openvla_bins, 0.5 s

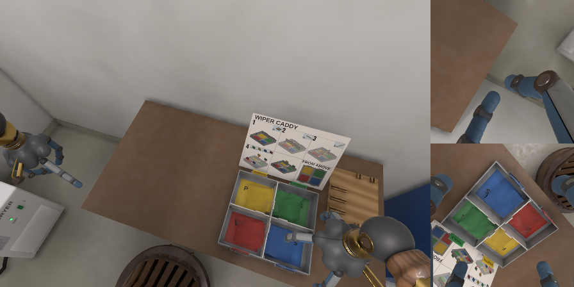R 311 311 667, -1 48 88, -95 -27 14, 176, tips 0 -99 183, 97 0 181, 0 97 180, -97 0 181. L -592 81 834, -1 48 88, -53 74 -41, 16, tips 0 18 179, 146 0 158, 0 -18 179, -146 0 157. Base. Camera 1090, 0 -48 -88

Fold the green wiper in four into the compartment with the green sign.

128 128 128 128 128 128 255 128 128 128 132 128 127 128 133 128 124 128 127 128 128 128 128 128 128 21 128 128 128 128 128 128 128 128 128 128 128 128 128 128 128
